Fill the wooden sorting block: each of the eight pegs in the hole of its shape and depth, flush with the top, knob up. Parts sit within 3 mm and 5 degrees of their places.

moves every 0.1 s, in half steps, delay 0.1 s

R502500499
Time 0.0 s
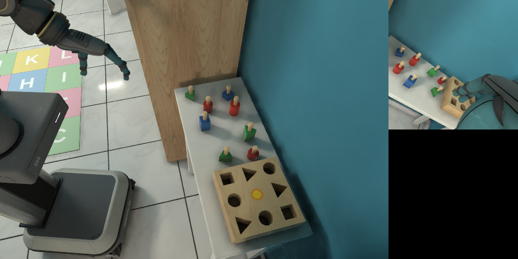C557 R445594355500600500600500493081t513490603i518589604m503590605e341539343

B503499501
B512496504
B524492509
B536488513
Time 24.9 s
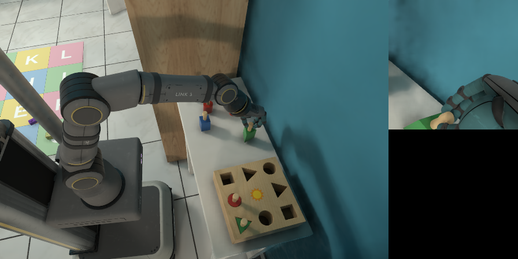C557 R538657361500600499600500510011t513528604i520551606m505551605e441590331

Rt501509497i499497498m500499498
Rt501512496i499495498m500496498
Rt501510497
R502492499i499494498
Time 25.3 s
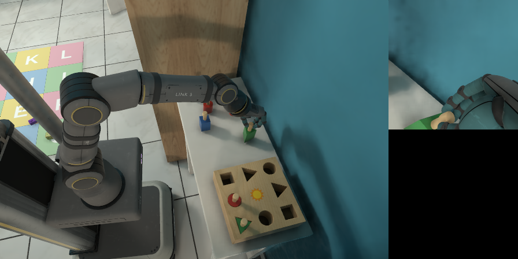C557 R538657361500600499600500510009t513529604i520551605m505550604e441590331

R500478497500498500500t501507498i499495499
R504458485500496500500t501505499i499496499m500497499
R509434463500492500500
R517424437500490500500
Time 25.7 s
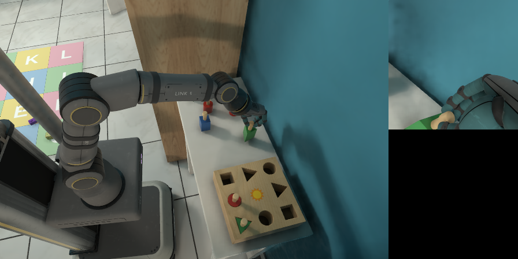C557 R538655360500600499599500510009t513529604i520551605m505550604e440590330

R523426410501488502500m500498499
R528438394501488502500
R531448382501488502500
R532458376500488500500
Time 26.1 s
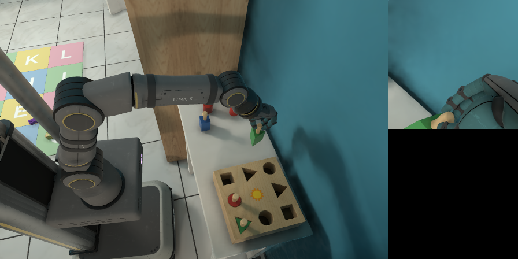C557 R542643348500600499599500516010t513528604i520551605m505550604e440589327

R532466373500488500500
R532472373500488500500t501508497i499495498m500497499
R532480373500488500500t501509497
R529494386500488500500t501510497i499494498m500496499
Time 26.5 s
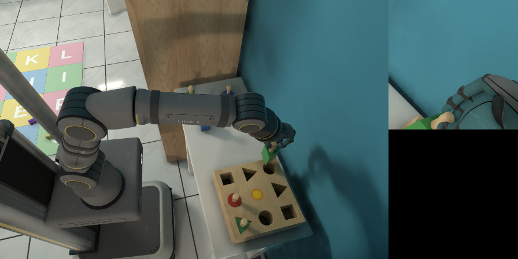C557 R546637331500600500598501522010t513529604i520551605m505550604e444591321

R525510404500488500500
R518522431500490500500
R511526459500492500500
R506520481499494498500t500506498i499496499m500498499
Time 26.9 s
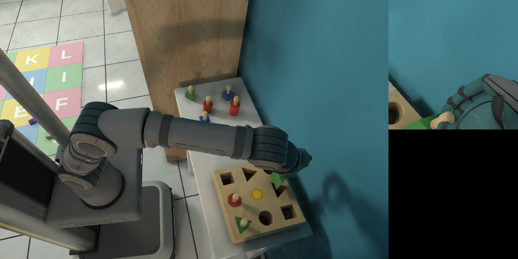C557 R552637312499600500596501529009t513529604i520551605m505550605e451595315

R501512494
hold
R500502500500500500500
hold
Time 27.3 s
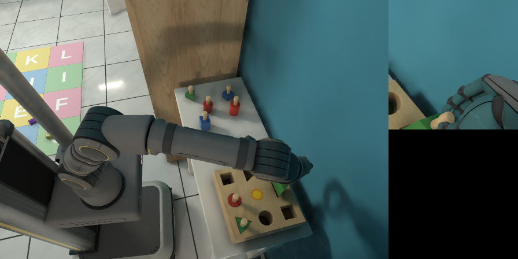C557 R552640310500600499595500532009t513529604i520551605m506550605e452595314

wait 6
R498500501502500499500
R498504501502502496500
R498508501502504496500
R497512500
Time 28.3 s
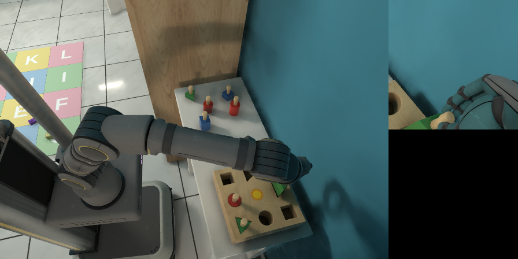C557 R552640310500600500595500532009t513529604i520551605m506550605e451595314

R500514500
R500514500
R502514499
R500514500
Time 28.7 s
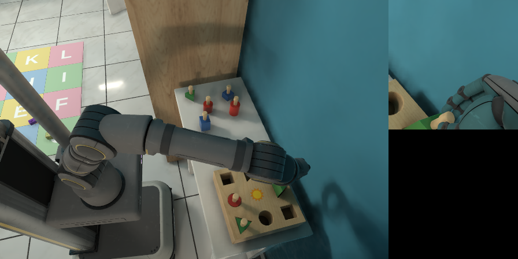C557 R552642310501600500595498530009t513529604i520551605m506550605e450594314

R500516500
R500516500
R500514500
R502514499
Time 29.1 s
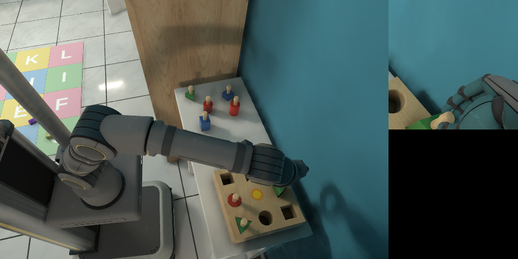C557 R552645310501600500595498530009t513529604i520551605m506550605e451594314

R499514498
R499516498
R499514498
R502514499
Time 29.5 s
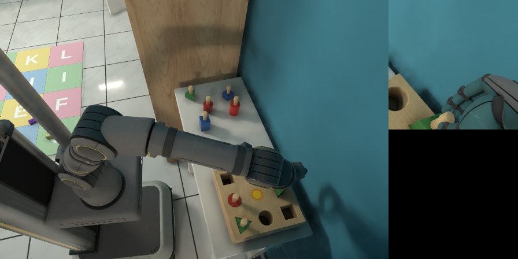C557 R552648310501600500595499530009t513529604i520551605m506550605e451595314

R500514500
R500516500
R500514500
R502514499
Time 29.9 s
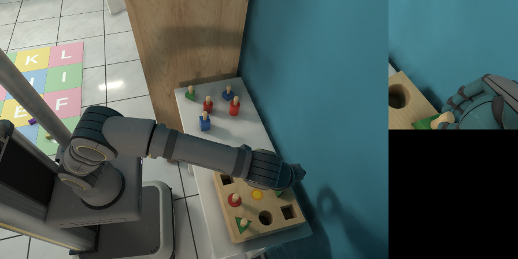C557 R552650310501600500595499530009t513529604i520551605m506550605e451595314

R502514499
R500514500
R500514500
R500514500
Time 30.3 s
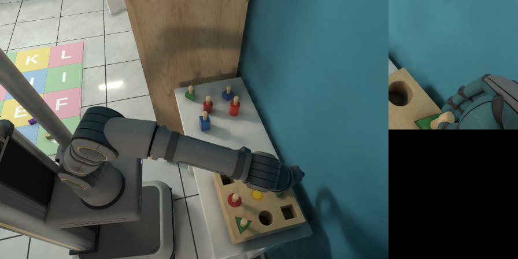C557 R552652310501600500595498530009t513529604i520551605m506550605e451595314

R500510500
R500506500
hold
hold
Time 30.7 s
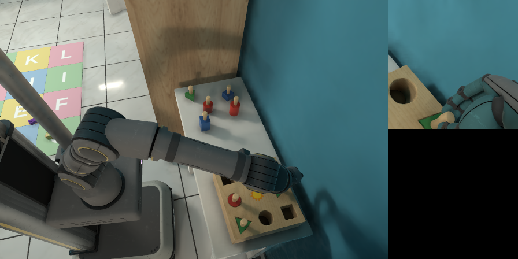C557 R552654310501600500595498530009t513529604i520551605m506550605e451595314

Rt502506498i500496499
Rt501505499i500497499
Rt500502500i500499500m500499500
R500498500t499500500i499500500m500501500
R500496500t500499500i499502500
R500492500t500498500i500502500m500502500
R500478500t500498500i500503500m500503500
R496462505t500495500i500505500m500506500
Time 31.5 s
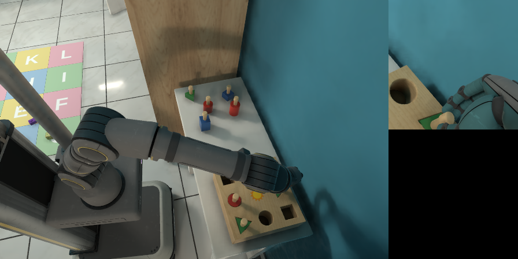C557 R552654310501600500595499530013t513527604i520552605m506552605e451595314

R476450531t500492500i500508500m500509500
R451446562500502500500t500492500i500507500
R430456590
R417468605500504500500
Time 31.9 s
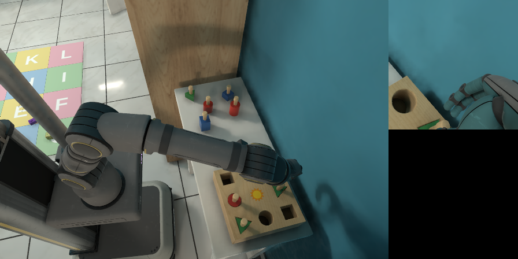C557 R549647314502600500595498530027t512520604i520560606m506560605e447592316

R412484612
R410494616501504502500
R408502617
R408504617500502503500
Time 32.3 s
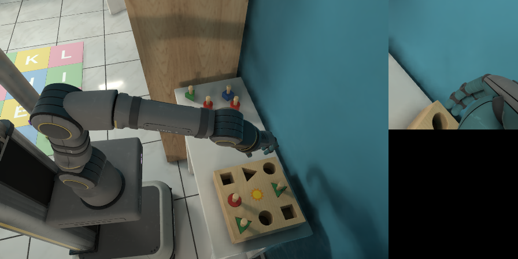C557 R535643331502600500596498528031t512518604i520561606m506561605e432586322

R408508617500502503500
R410510616
R411514615501504502500
R412516612
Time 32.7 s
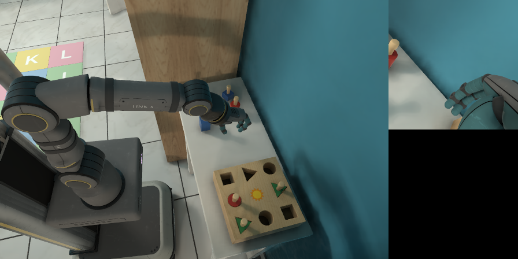C557 R520644351501600500596499527031t512518604i520561606m506561605e419585324

R421522602500504500500
R432526586
R451528562500502503500
R471526537
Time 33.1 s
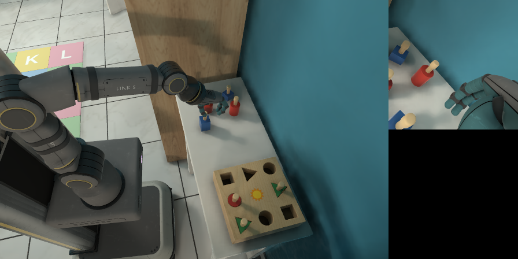C557 R506648368501600500597499525031t512518604i520561606m506561605e411585325

R486518518501502502500
hold
hold
hold
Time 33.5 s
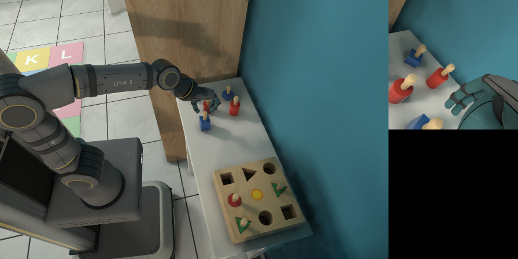C557 R502651373501600500597499524031t512518604i520561606m506561605e411585326

hold
R502518499t500505500i500494500m500495500
R503534498500500503500t500511500i500489500m500490500
R503538498t500512500i500488500m500489500
R502528499t501502500i500498499m500499500
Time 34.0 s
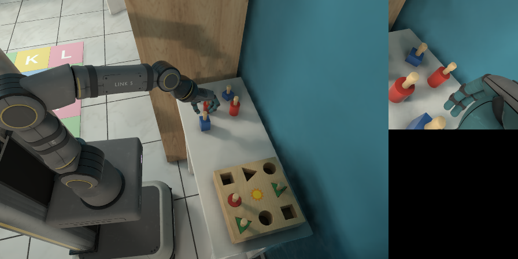C557 R502653372500600500597500523023t512521604i520557606m506557605e412585326

R502516499t501506499i500496499m500497499
Rt500499500i500499500m500496500
Rt500503499i500496499m500497499
Rt500507498i499495499m499497499
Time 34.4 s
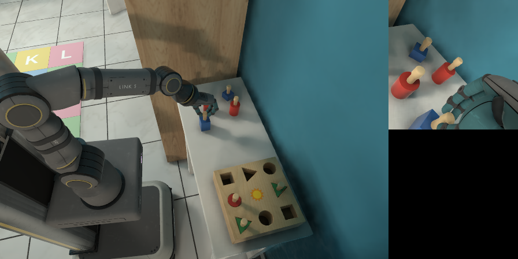C557 R502657373500600500597500524011t513528604i520551605m506552605e413585326

hold
Rt501508498
Rm500497499
Rt501508498i500496499
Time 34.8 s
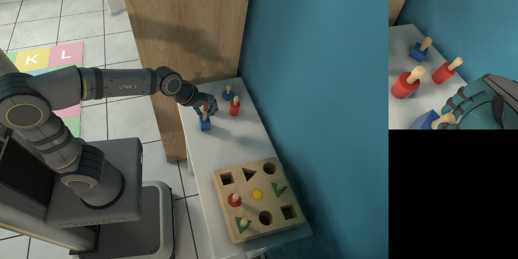C557 R502657373499600500597501523009t513528604i520549605m505551605e413585326

Rm500496499
Ri499495499
Rt501508497i499495498
Rt501509497m500495498
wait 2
R504486489t501510497
R508470474
R517454442
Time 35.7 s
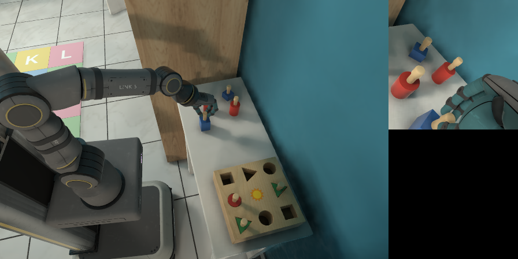C557 R502657372499600500597501523008t513529604i520549605m505551605e413585326

R524446409i499495498
R532442383m500495498
R534440369t501511497
R536440365499498498500
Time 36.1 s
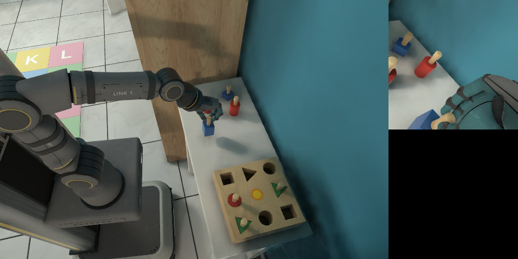C557 R506649360499600500597501523008t513529604i520548605m505551605e410585324

R536444362
R538448361
R536458362
R534476372
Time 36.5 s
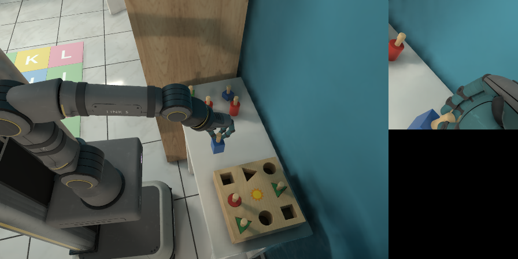C557 R512640339500600500597500524008t513529604i520548605m505551605e410585322

R528496391
R519514426
R511522459
R505520484
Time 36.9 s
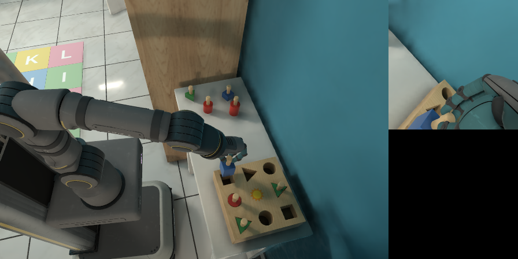C557 R517638320500600500597500524008t513529604i520548605m505551605e415585321

R502510493
R500504497498500501500
hold
hold
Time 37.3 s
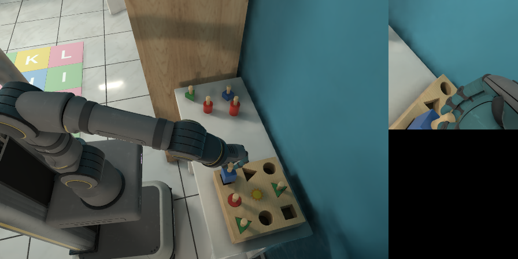C557 R517640318500600500597500524008t513529604i520548605m505551605e416585321

hold
hold
R501504502496500498500
R501508502
R501510502
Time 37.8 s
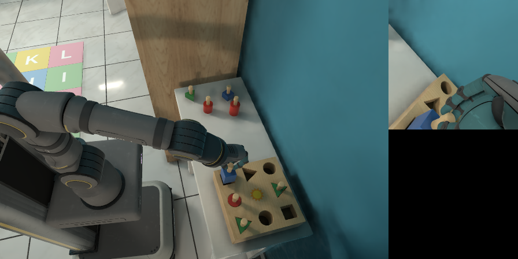C557 R517640318500600499597501524008t513529604i520548605m505551605e416585321

R500512500
R500514500
R500516500
R502514499
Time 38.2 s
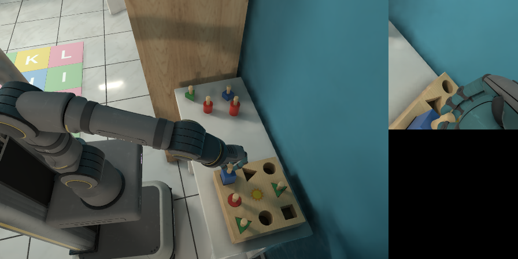C557 R517642318500600497597500524008t513529604i520548605m505551605e415585321

R502514499
R500516500
R500516500
R500516500
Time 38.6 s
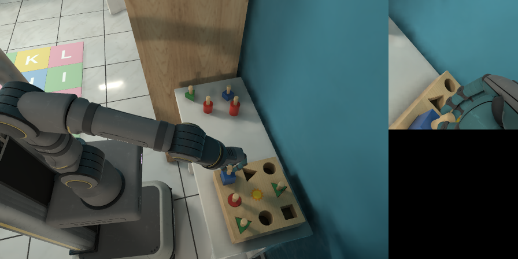C557 R517644318501600497597500524008t513529604i520548605m505551605e416585321

R502514499
R502514499
R502516499
R502516499
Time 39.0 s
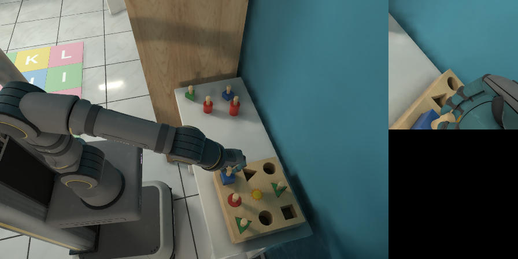C557 R517647318501600497597500524008t513529604i520548605m505551605e416585321

R502516499
R500514500
R500514500
R499514498
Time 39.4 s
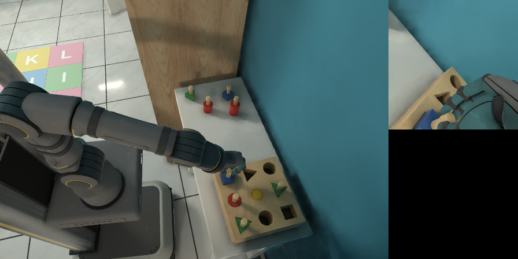C557 R517650318501600497597500524008t513529604i520548605m505551605e417585321

R500514497
R502514499
R502516499t502511496i498494498m500494497
R500514500
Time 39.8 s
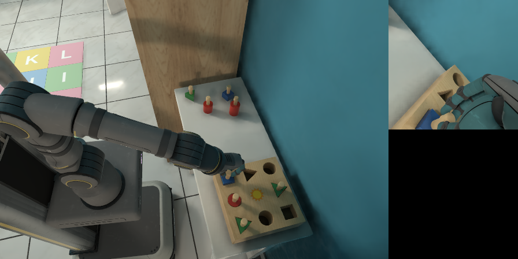C557 R517652318501600497597500524008t513529604i520548605m505551605e417585321

R500510500
R500506500
hold
hold
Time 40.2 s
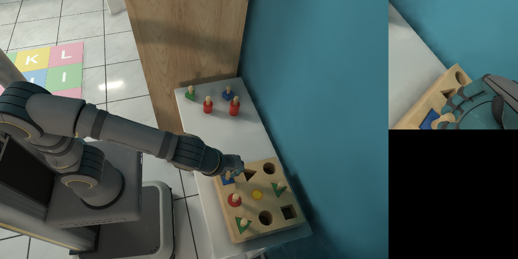C557 R517654318501600497597500524008t513529604i520549605m505551605e418585321

R502500499t501509497i499495499m500495498
R502498499t500503499i500498499m500498499
R502496499t500499500i500501500m500501500
R501492502t500499500
R502478506t500499500i500502500m500502500
R505466516t500498500i500503500m500502500
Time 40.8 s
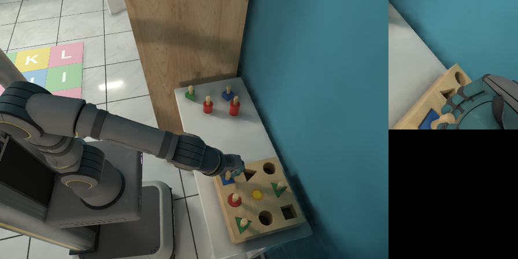C557 R517653318500600497597500524012t513527604i520550605m506552605e418585321

R511462552500498500500t500495500i500506500m500505500
R519464591501496502500t500491500i500510500m500509500
R524474625t500492500m500507500
R528482640503496500500t500494500i500506500
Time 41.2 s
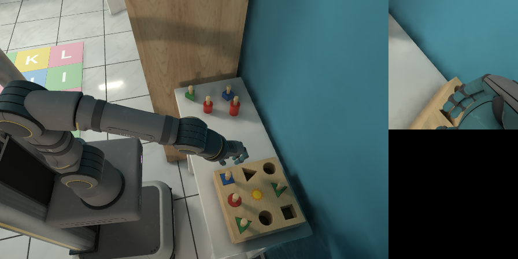C557 R519648327500600497597501526024t513521604i520557605m506559605e417585321

R528490647m500502500
R528494650502496499500
R528498650503496500500
R528500647503496500500
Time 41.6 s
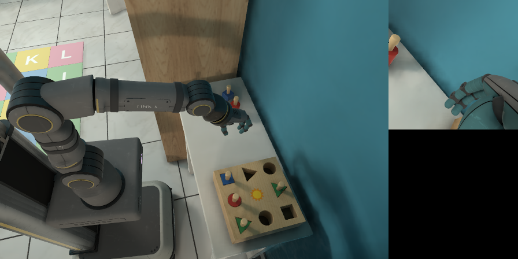C557 R522646348500600498596501527032t513517604i520561605m506562605e423585324

R528504647503496500500
R526508644
R523514630503496498500
R520520610
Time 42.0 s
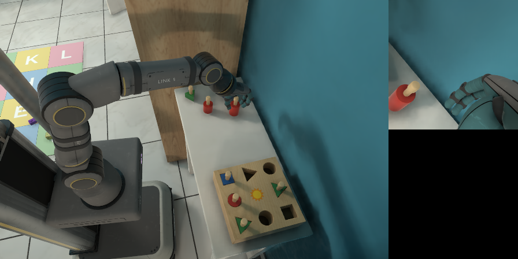C557 R527647375499600499596501529032t513517604i520561605m506562605e433587329

R515524576504496499500
R509524546
R506518521
R502510506
